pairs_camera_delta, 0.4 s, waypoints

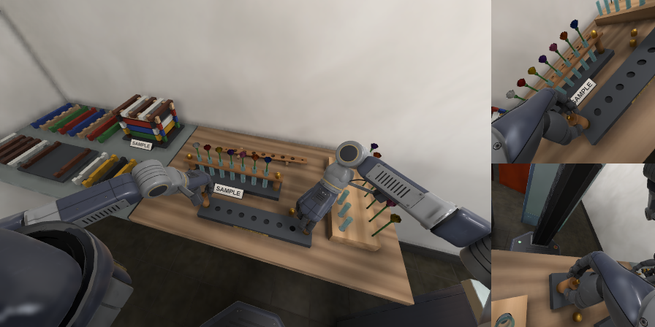R 197 183 579, 1 68 73, -77 47 -43, 18, tips 15 30 125, 24 62 125, 7 63 125, -10 41 63, -21 39 57. L -141 113 645, -1 69 73, -52 62 -59, 18, tips 16 -30 124, 24 -63 125, 6 -63 125, -10 -41 63, -21 -39 56. Base. Camera 632, 0 -68 -73

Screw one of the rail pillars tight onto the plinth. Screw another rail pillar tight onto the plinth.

R: position x=+0 y=+0 z=+0 rotation rx=+0.3 ry=+28.8 rz=+31.2 grip=-14 thumb thumb_x=+1 thumb_y=+10 thumb_z=-2 index index_x=-1 index_y=-5 index_z=-1 middle middle_x=-1 middle_y=-6 middle_z=-2 ring ring_x=+0 ring_y=+0 ring_z=-5 little little_x=+0 little_y=+0 little_z=-3 | L: position x=+0 y=+0 z=+0 rotation rx=-0.1 ry=+24.0 rz=+25.3 grip=-15 thumb thumb_x=-1 thumb_y=-10 thumb_z=-2 index index_x=-1 index_y=+5 index_z=-2 middle middle_x=+0 middle_y=+5 middle_z=-1 ring ring_x=+0 ring_y=+0 ring_z=-4 little little_x=+0 little_y=+0 little_z=-3 | base forward=+1 left=+0 turn_left=+0.0
